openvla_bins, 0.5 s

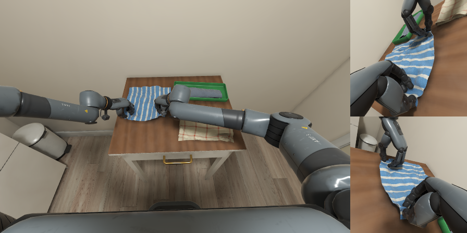R -67 -22 748, -3 59 81, -69 -60 41, 0, tips 18 42 122, 24 58 125, 6 56 124, -13 52 121. L -262 -11 779, 3 56 83, -71 60 -38, 15, tips 18 -34 121, 25 -64 123, 6 -67 123, -14 -65 121. Base. Head -2 54. Camera 1440, 0 -59 -81

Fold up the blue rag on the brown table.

128 128 128 128 128 128 0 128 128 128 128 128 128 128 128 128 128 128 128 130 127 130 128 128 128 0 128 127 128 128 131 128 128 132 128 128 132 128 128 128 128 128 128
